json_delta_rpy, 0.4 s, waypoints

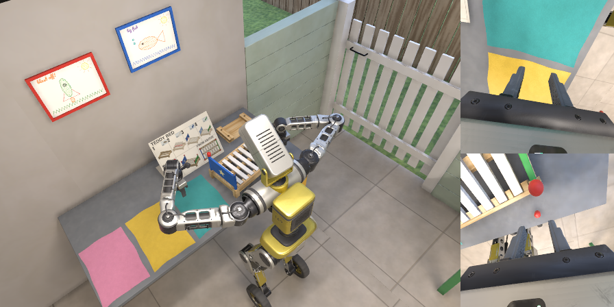R 304 -287 191, 0 0 -100, -11 -99 0, 40. L 427 310 222, -1 0 -100, -100 -1 1, 45. Base. Camera -561 641 1606, 55 -37 -75, -63 -78 -7

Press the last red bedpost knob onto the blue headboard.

{"right": {"position": {"x": -34.9, "y": 10.9, "z": -119.7}, "rotation": {"roll": 0.1, "pitch": 0.2, "yaw": 0.0}}, "left": {"position": {"x": 0.1, "y": 0.0, "z": -0.1}}, "base": {"forward": 0.1, "left": 0.1, "turn_left": 0.0}}
